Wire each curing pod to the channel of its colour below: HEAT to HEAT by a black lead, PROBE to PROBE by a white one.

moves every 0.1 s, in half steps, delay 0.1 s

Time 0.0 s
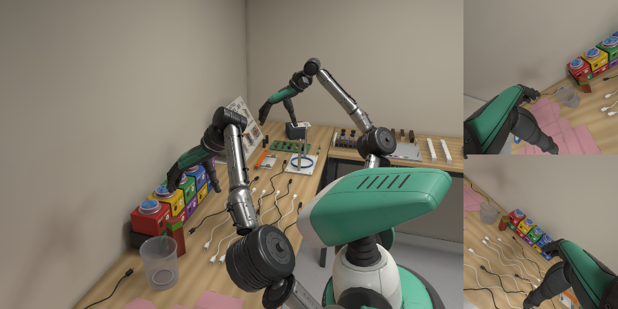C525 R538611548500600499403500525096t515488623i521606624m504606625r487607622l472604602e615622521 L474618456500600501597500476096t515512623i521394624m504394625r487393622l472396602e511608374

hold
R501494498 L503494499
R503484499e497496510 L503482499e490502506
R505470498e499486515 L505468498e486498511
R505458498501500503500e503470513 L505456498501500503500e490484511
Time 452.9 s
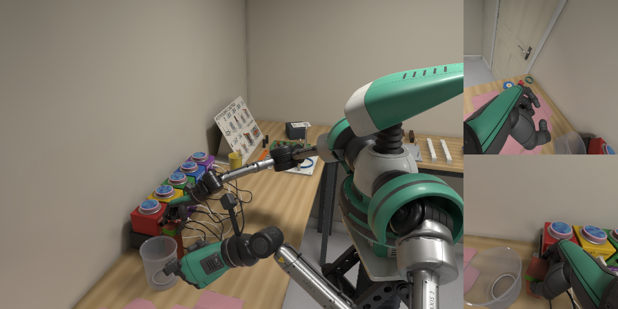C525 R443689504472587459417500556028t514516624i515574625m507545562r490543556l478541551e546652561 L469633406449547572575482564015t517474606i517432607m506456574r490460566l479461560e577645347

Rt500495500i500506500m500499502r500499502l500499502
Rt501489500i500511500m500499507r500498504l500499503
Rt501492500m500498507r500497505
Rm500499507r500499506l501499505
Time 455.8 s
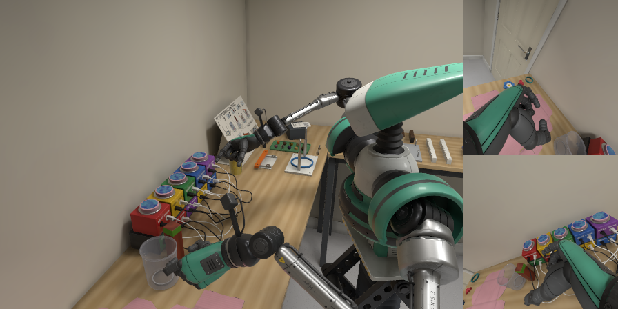C525 R494643539451549428424516563062t515494624i515599625m507543574r490540566l479539559e611600592 L469633406449547572575482564015t517474606i517432607m506456574r490460566l479461560e578645347

R512494511
hold
hold
hold
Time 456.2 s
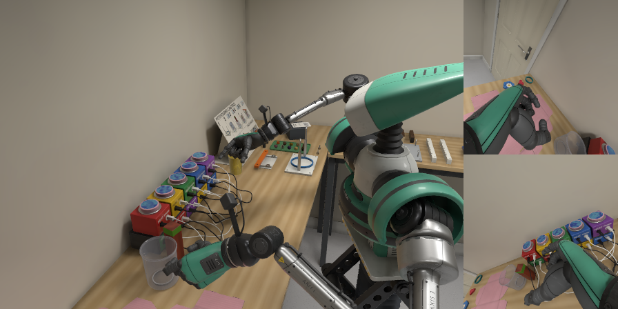C525 R497642541450546427424517563062t515494624i515599625m507543574r490540566l479539559e616596590 L469634406449547572575482564015t517474606i517432607m506456574r490460566l479461560e578645347

hold
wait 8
R500500500498500499500
hold
hold
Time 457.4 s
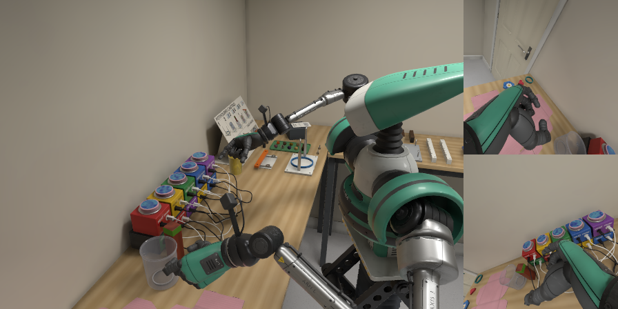C525 R496642541450546427424517563062t515494624i515599625m507543574r490540566l479539559e616596590 L469633406449547572575482564015t517474606i517432607m506456574r490460566l479461560e578645347

done
